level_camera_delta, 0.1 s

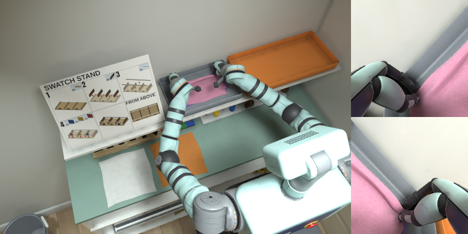R 145 1083 904, -8 97 24, -33 -26 91, 0, tips 13 32 105, 18 42 106, 3 41 105. L -49 1083 844, -9 97 24, 33 26 -91, 0, tips 13 -34 103, 17 -45 104, 3 -47 104. Base. Camera 1449, -3 85 53, 100 4 0

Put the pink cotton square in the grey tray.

R500500500500500500516t500492499i499513501m500513500 L500500500500500500516t500510502i500490501m500493502
